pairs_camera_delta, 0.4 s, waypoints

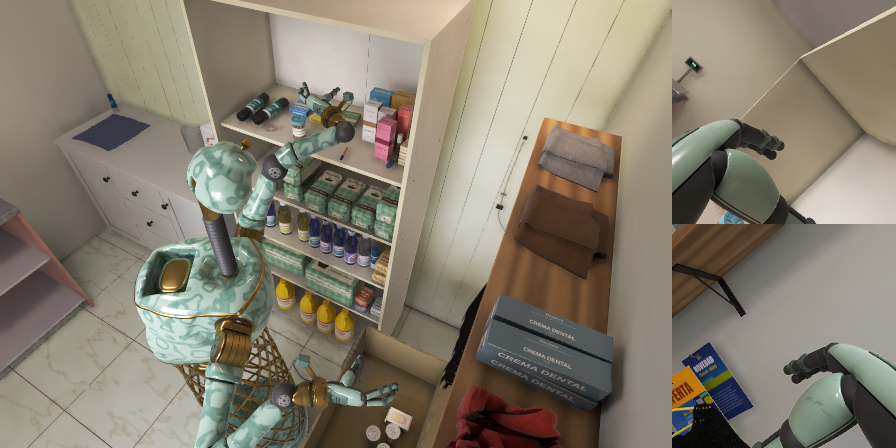R 88 323 853, 74 -40 54, 67 44 -60, 81, tips 13 -10 103, 18 89 104, 3 90 105. L -45 -400 1153, 15 -76 63, 99 14 -8, 81, tips 13 10 103, 18 -89 104, 3 -90 105. Camera 2098, 1 -69 -72

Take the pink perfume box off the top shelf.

R: position x=+0 y=+0 z=+0 rotation rx=-0.1 ry=+0.0 rz=+0.0 | L: position x=+12 y=+17 z=-2 rotation rx=-9.7 ry=+27.8 rz=-9.2
